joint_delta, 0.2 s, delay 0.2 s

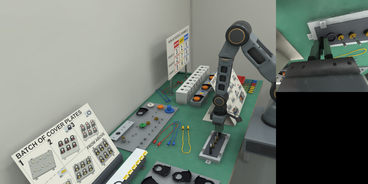R joints -1 35 140 -2 5 3, 332 6 60, 0 0 -100, -1 100 0, 13. Torso joints 580. Base. Camera 47 1154 878, 51 -74 -44, -85 -52 -11

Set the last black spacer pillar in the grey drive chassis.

R500502499500498500515 B500500500
